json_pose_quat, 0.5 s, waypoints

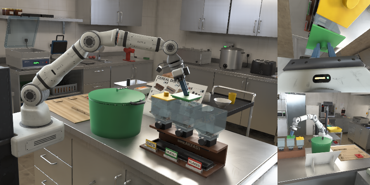R 437 -653 326, 16 -38 -91, 92 38 1, 25. Base. Camera -748 -1238 641, 78 57 -25, 60 -80 5
{"arm": {"position": [0.437, -0.653, 0.326], "rotation": [0.176, 0.545, 0.812, -0.114], "gripper": 0.025}, "base": [0.000, 0.000, 0.000]}

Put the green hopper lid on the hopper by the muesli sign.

{"arm": {"position": [0.439, -0.661, 0.312], "rotation": [0.177, 0.547, 0.809, -0.120], "gripper": 0.002}}
